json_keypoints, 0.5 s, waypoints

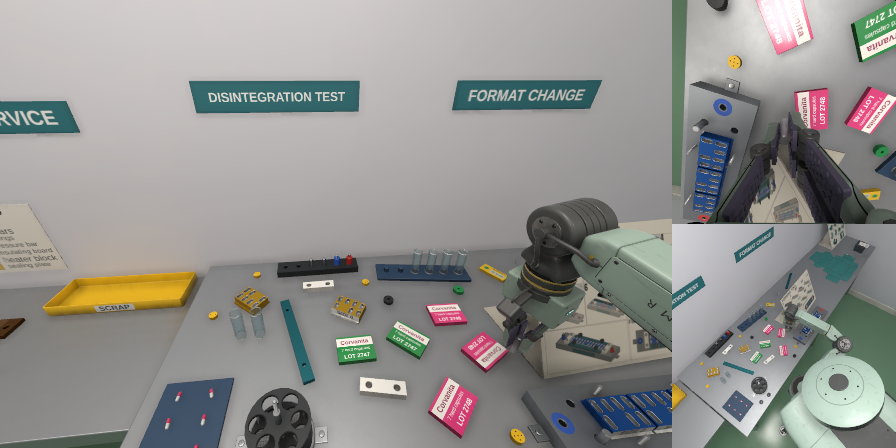R 612 -262 122, 7 -9 -99, 82 57 1, 9. Base. Camera 246 15 541, 86 14 -49, 16 -99 0
{"arm": {"points": [603.8, -250.8, 241.6, 600.2, -270.1, 122.3, 624.2, -253.6, 122.5]}, "base": [0.0, 0.0, 0.000]}

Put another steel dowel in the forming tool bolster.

{"arm": {"points": [559.4, -341.1, 241.6, 556.7, -358.2, 122.5, 574.9, -349.7, 122.5]}, "base": [-0.1, 0.0, 0.000]}
